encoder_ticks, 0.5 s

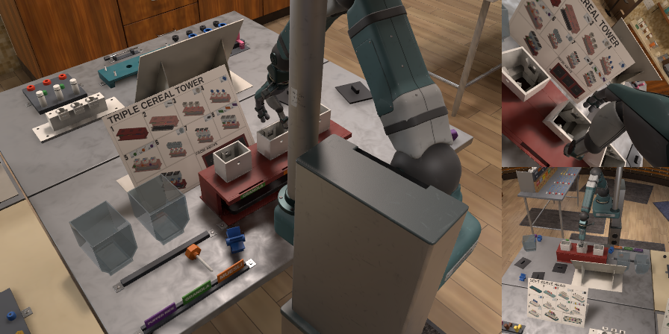R joints -73 36 105 15 -16, 214 516 1016, 9 -26 -96, 8 97 -25, 76, tips 15 1 124, 21 92 126, 4 92 125. Torso joints 763. Base. Camera -562 -256 1811, 50 56 -66, 73 -69 -4
1220,2463,3246,2219,1871,76,15,1,124,21,92,126,4,92,125,763,0,0,2048

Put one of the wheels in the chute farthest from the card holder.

1225,2457,3247,2226,1884,71,15,7,124,21,87,125,4,87,125,763,0,0,2048
